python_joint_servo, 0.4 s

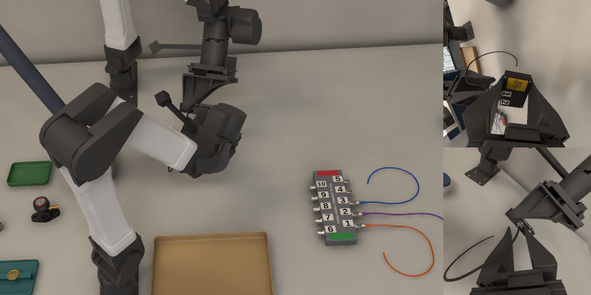R joints 39 -4 148 -18 46 105, 229 26 117, 2 91 -42, 67 30 68, 25. L joints 30 0 117 56 54 10, 223 86 98, -21 -56 -80, 30 74 -59, 49. Camera 226 -893 931, 4 71 -71, 99 -11 -4
right.servo_j([0.676, -0.072, 2.586, -0.319, 0.800, 1.837])
right.gripper.move(0.025)
left.servo_j([0.517, 0.005, 2.046, 0.974, 0.944, 0.172])
left.gripper.move(0.049)

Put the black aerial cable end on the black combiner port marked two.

right.servo_j([0.678, -0.054, 2.601, -0.404, 0.800, 1.887])
right.gripper.move(0.022)
left.gripper.move(0.039)
